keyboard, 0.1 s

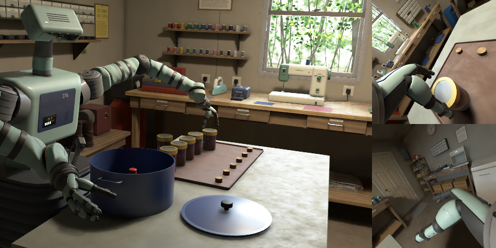R -158 363 780, 93 34 -16, -17 0 -98, 81, tips 13 -10 103, 20 86 105, 5 88 105. L 139 441 1892, 0 100 0, -70 0 -71, 81, tips 13 10 103, 20 -88 105, 6 -89 105. Base. Camera 571, 1 23 97, 100 -5 0

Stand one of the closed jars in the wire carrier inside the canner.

L> a1 f9 s1
